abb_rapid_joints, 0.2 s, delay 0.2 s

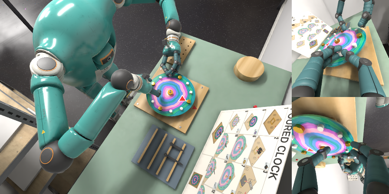R joints 95 70 -53 130 -91 68 103, 432 -58 930, 18 48 -86, -94 34 0, 50, tips 0 -34 146, 12 33 147, -12 33 146. L joints 47 66 -29 126 -82 24 -152, 463 50 911, 32 -92 -23, -85 -17 -49, 0, tips 0 10 146, 12 -4 145, -12 -10 147. Torso joints 387. Base. Camera 625 -363 1594, -27 33 -90, 89 45 -10
T_ROB_R: MoveAbsJ [94.7,69.9,-52.5,130.0,-90.5,68.4,103.0], vmax, fine, tool0;
T_ROB_R: g_MoveTo 49.8;
T_ROB_R: Set_thumb [0.0,-34.0,145.7];
T_ROB_R: Set_index [11.5,33.0,146.7];
T_ROB_R: Set_middle [-11.5,32.9,146.5];
T_ROB_L: MoveAbsJ [46.9,66.3,-29.4,126.3,-82.4,23.8,-152.2], vmax, fine, tool0;
T_ROB_L: g_MoveTo 0.5;
T_ROB_L: Set_thumb [0.0,10.4,146.0];
T_ROB_L: Set_index [11.5,-3.9,144.9];
T_ROB_L: Set_middle [-11.5,-10.4,147.2];
Set_torso [386.6];
Set_base [0.0,0.0,0.0];

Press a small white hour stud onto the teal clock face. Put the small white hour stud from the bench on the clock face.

T_ROB_R: g_MoveTo 50.0;
T_ROB_R: Set_thumb [0.0,-33.9,145.7];
T_ROB_R: Set_index [11.5,33.1,146.6];
T_ROB_R: Set_middle [-11.5,33.0,146.4];
T_ROB_L: MoveAbsJ [46.7,66.0,-29.5,126.1,-82.2,23.8,-152.8], vmax, fine, tool0;
T_ROB_L: g_MoveTo 0.0;
T_ROB_L: Set_thumb [0.0,4.9,143.9];
T_ROB_L: Set_index [11.5,-3.8,145.0];
T_ROB_L: Set_middle [-11.5,-2.1,144.0];
